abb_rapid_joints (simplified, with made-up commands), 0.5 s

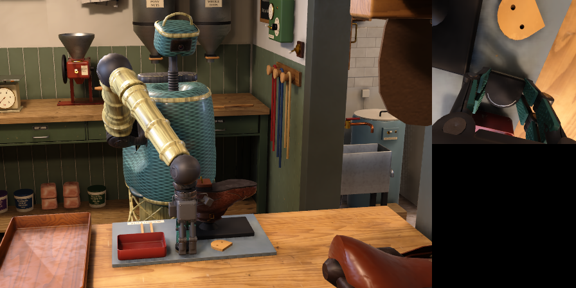R joints 130 6 23 79 -26 -57 119, 876 -91 893, 0 0 -100, 100 -4 0, 56. Torso joints 505. Camera 2426 -343 1629, -94 21 -26, 22 98 0
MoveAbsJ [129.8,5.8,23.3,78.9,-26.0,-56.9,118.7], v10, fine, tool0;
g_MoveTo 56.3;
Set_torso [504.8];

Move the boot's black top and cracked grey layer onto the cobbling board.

MoveAbsJ [129.6,5.7,23.2,79.1,-26.0,-56.6,118.7], v10, fine, tool0;
g_MoveTo 67.8;
